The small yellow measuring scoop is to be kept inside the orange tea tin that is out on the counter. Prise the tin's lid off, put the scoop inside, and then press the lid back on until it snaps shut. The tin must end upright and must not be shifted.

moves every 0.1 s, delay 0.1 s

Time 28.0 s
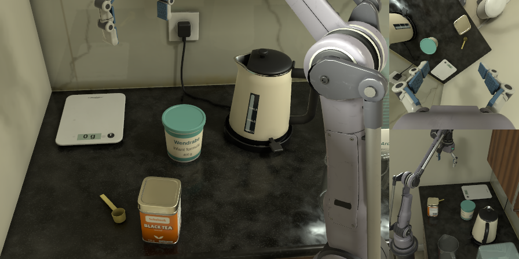C540 R475574404500600500435500424106

hold
R501502498502496500500
R501504494504490499500
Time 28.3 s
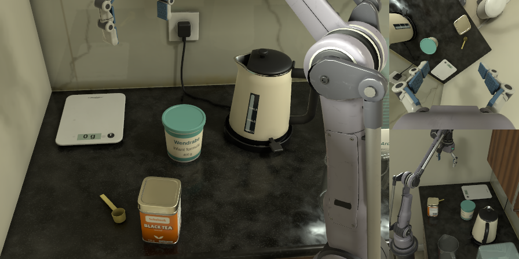C540 R475574404500600501437501422106

R502506490507483498500
R502509487509478498500
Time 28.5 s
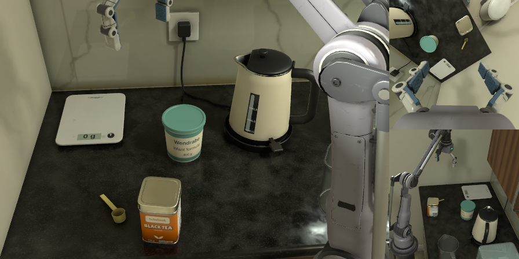C540 R476576401501600505447505415106

R503510486510475497500
R503510486511473495500
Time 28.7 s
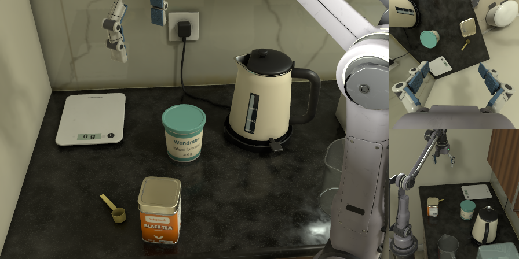C540 R476578399502599511459511409106

R503510485511473494500
R503511484511474493500
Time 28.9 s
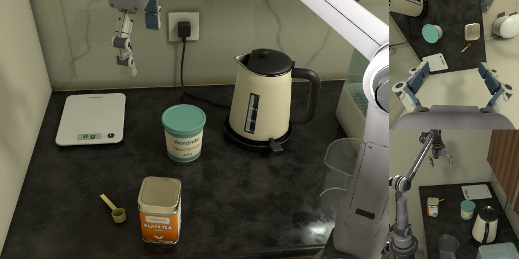C540 R477580395503597522485522404106

R503511485511474491500
R503510485510474490500
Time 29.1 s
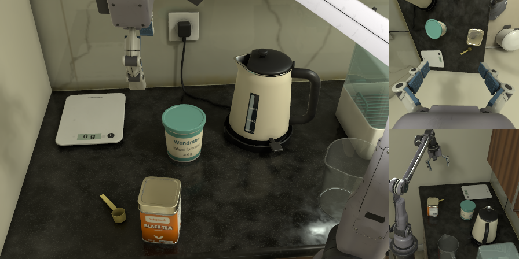C540 R477583392504595531506531405106

R503510485510475489500
R503512484510476488500
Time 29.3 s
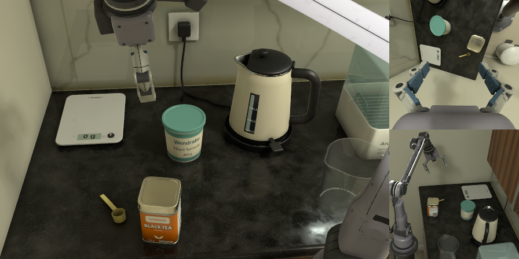C540 R478584390505593537521535409106

R503513485510476487500
R503514485509476486500
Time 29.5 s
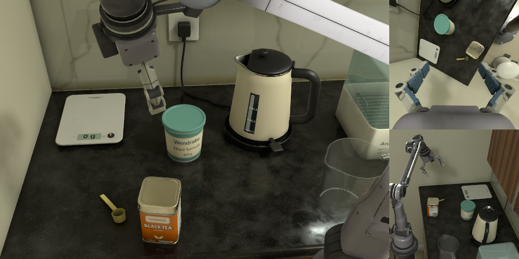C540 R478587386506589545541539418106

R504516485509477485500
R504518485510478485500
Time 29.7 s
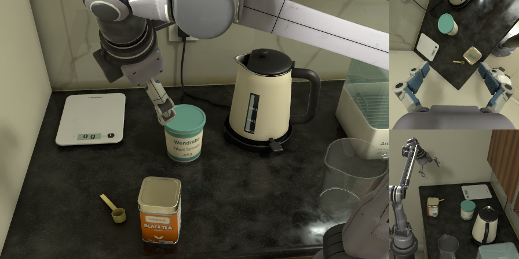C540 R479590383507585552560539430106

R503520484510479484500
R503523484509479482500
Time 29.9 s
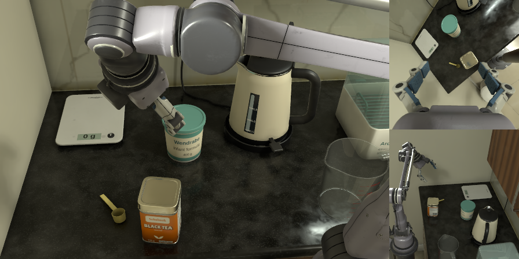C540 R480596379507579562578534447106

R503530485509480481500
R504537486509481481500
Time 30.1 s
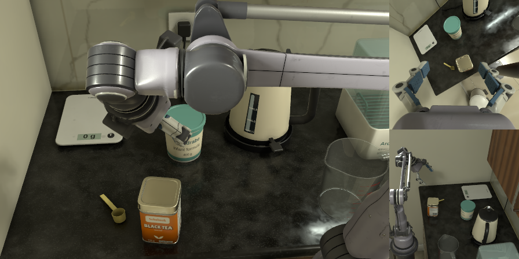C540 R480602376508573568589525463106

R503544487507484483500
R502549490505489487500
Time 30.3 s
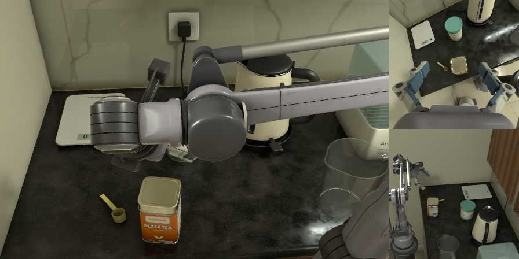C540 R481609373508569572595517473106

R502551494503493491500
R501552496502496494500
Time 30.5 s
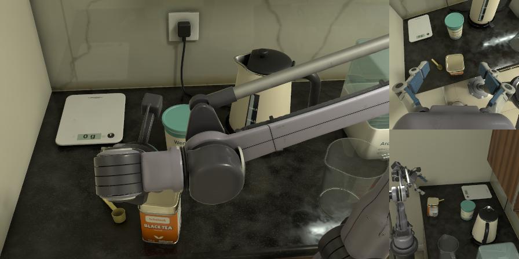C540 R481623371509565576598508482106

R501551496502497495500
R501548496501496496500
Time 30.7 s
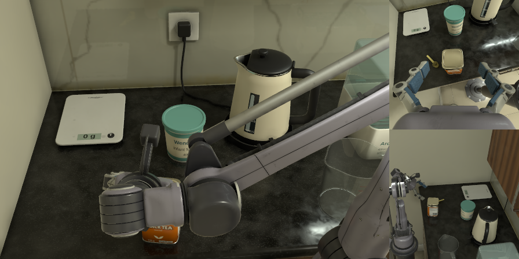C540 R481634370510563577599504485106

R501540497500497496500
R501528498500498497500
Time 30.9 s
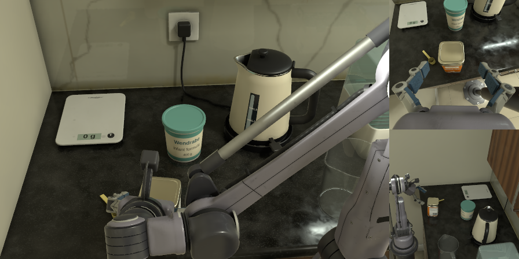C540 R481642370509562578599502487106

R501515499
R500505499
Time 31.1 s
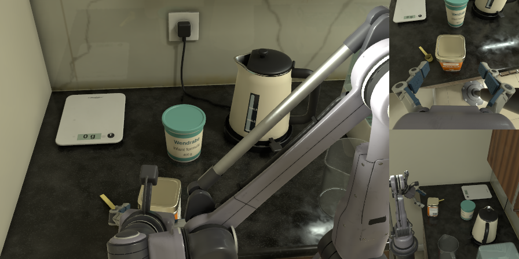C540 R481647370509561579599500488106

R500501500
R500500500
